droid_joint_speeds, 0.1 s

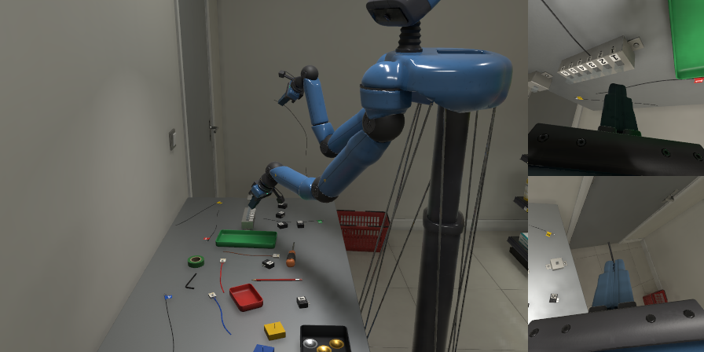R joints 32 44 118 0 -110 132, 580 -527 502, 66 -42 -62, 4 -81 59, 1. L joints -41 36 57 -11 -58 20, 624 -209 112, 54 -24 -81, 41 91 0, 0. Torso joints 770. Base. Camera 6 1523 853, 29 -90 -32, -95 -30 -2

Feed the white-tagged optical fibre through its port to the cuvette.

[0.04, -0.44, 0.31, -0.02, -0.01, -0.03, 0.98, 0.00, -0.01, 0.01, 0.00, -0.01, 0.00, 0.99, 0.000, 0.000, 0.000, 0.00]
